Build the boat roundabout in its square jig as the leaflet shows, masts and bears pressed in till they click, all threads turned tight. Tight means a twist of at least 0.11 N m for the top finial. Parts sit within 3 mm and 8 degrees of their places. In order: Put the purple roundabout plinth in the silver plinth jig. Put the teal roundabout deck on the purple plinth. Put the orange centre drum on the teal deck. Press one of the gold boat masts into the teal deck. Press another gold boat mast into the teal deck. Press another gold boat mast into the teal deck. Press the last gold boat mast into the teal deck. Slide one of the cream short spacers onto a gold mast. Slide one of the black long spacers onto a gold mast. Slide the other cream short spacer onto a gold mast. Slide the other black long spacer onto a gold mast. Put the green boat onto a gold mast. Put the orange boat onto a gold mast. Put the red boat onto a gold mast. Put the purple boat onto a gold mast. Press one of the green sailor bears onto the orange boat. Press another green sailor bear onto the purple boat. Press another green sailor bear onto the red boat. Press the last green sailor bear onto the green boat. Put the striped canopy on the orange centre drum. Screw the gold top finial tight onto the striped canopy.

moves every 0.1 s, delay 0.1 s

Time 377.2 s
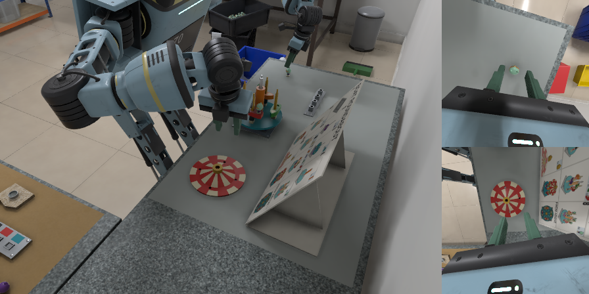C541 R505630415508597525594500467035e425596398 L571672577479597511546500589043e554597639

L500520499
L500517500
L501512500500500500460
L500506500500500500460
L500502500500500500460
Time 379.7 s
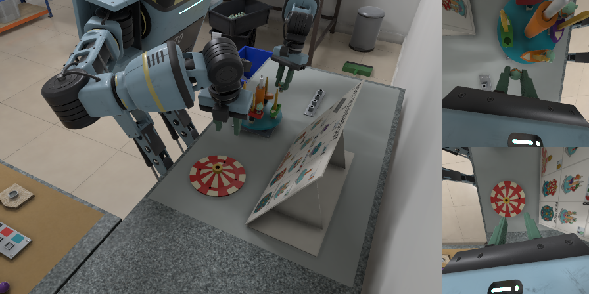C541 R505630415508597524594500467035e425596398 L552657507484597482424500565022e569593593

L492503473500486500500e498498475
L496508486500493500500e498500485
L499506494
hold
hold
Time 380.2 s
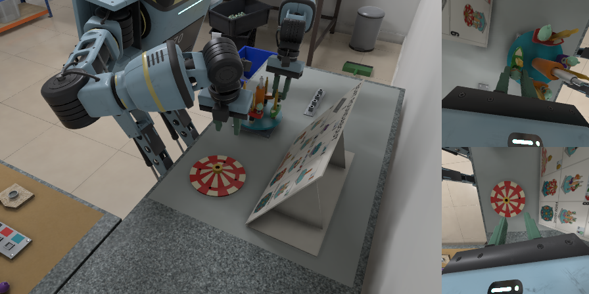C541 R505630415508597524594500467035e425596398 L548659494489597479411500546022e568593581

hold
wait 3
L499504499500499500500
L497508498500498500500
L497509498500498500500
L499508499
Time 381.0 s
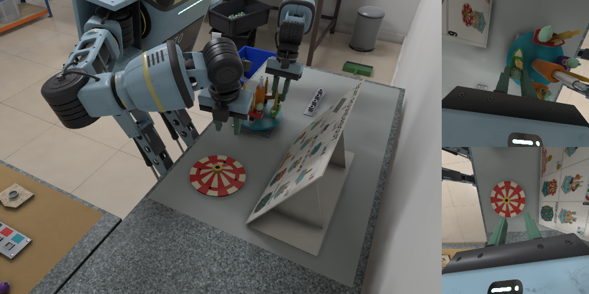C541 R505630415508597525594500467035e425596398 L548660494489597479411500545022e568594580

L500507500500499500500
L500507500
L500505500499500502500
L500505500498500503500
L501506501499500504500
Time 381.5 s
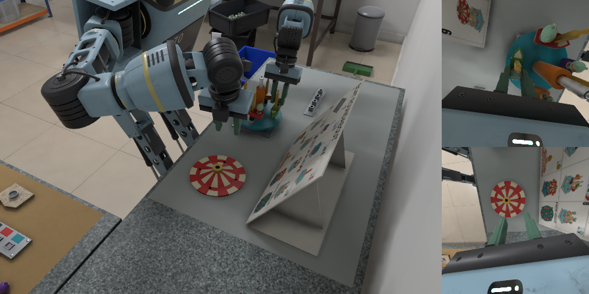C541 R505630415508597525594500467035e425596398 L547664494489597478410499544022e568596580

L500508501499500504500
L500510501499500503500
L500512501499500502500
L499516501500500502500
L499519501
